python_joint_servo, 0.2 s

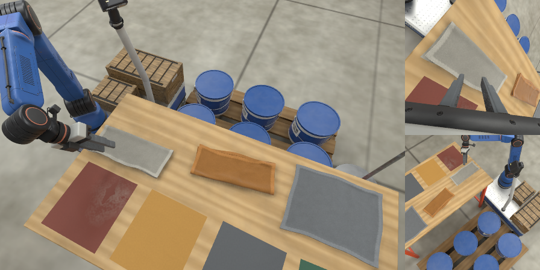R joints -47 4 93 31 85 14, 553 441 924, -38 33 -86, -41 77 48, 43. Camera 801 931 1711, -48 -20 -86, -40 92 1
arm.servo_j([-0.827, 0.062, 1.615, 0.533, 1.492, 0.242])
arm.gripper.move(0.043)

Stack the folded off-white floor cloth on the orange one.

arm.servo_j([-0.953, 0.127, 1.496, 0.379, 1.506, 0.528])
